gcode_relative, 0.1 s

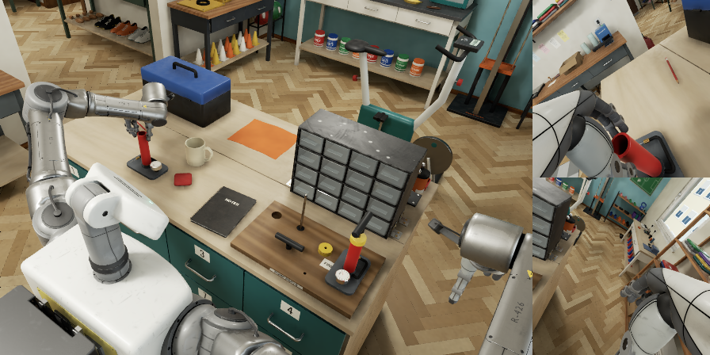R 463 -579 363, 0 0 -100, 93 -36 -1, 104, tips 9 -10 133, 25 112 135, 7 113 135, -11 113 131. L 634 576 158, 2 0 -100, 10 -100 1, 43, tips 14 -21 134, 26 -80 136, 7 -81 135, -11 -44 71. Base. Camera -200 -466 1026, 67 39 -64, 54 -84 6

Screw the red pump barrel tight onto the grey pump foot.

T1 G91 G1 X0.0 Y-0.4 Z-0.1
T2 G91 G1 X-0.5 Y-0.4 Z0.1 A-0.2 B0.0 C11.1 S43.4
T2 M100 (index) 0.0 1.0 0.0
